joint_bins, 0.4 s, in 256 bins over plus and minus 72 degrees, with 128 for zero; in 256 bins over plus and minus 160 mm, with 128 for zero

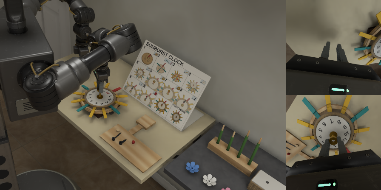R joints 102 -16 -115 96 -61 8 -153, 401 83 106, 0 0 -100, 9 100 0, 25. L joints 99 50 -118 129 -70 -9 -20, 391 321 98, 0 0 -100, -11 -99 0, 22. Torso joints 756. Base. Camera -76 -1122 1138, 40 66 -63, 89 -44 10

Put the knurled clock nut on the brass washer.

124 127 125 126 130 125 127 39 128 128 128 128 128 128 128 52 128 128 128 128
